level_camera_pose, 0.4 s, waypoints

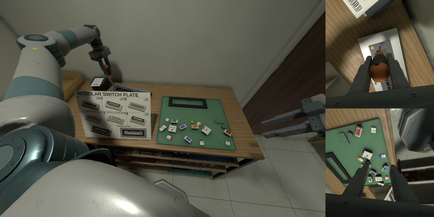R 410 390 221, -38 90 19, -45 0 -89, 46. L -412 470 750, -1 100 0, 46 1 89, 33. Base. Head 27 50. Camera 672, 0 77 64, 100 0 0
R603597305462590519455500411046 L397618438499600500546501589033 B500500500 E500500

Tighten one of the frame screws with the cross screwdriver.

L397619437500600500600500496023
